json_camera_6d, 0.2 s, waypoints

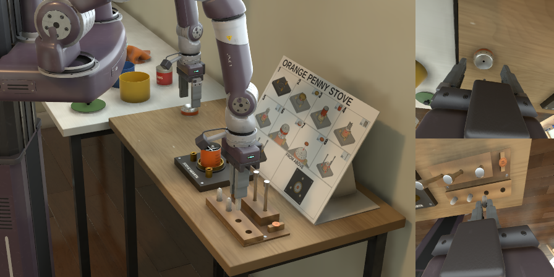R 70 117 1539, -2 90 44, 42 40 -81, 12. L -57 -126 2140, -1 90 44, 44 40 -80, 80. Base. Camera 877, 1 -90 -44
{"right": {"position": [0.070, 0.117, 1.539], "rotation": [0.905, -0.171, 0.389, 0.424, 0.402, -0.812], "gripper": 0.012}, "left": {"position": [-0.057, -0.126, 2.140], "rotation": [0.899, -0.186, 0.397, 0.439, 0.403, -0.803], "gripper": 0.080}, "base": [0.000, 0.000, 0.000]}

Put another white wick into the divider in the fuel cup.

{"right": {"position": [0.060, 0.076, 1.559], "rotation": [0.905, -0.170, 0.390, 0.425, 0.403, -0.810], "gripper": 0.010}, "left": {"position": [-0.057, -0.126, 2.141], "rotation": [0.899, -0.186, 0.397, 0.439, 0.402, -0.804], "gripper": 0.080}, "base": [0.000, 0.000, 0.000]}
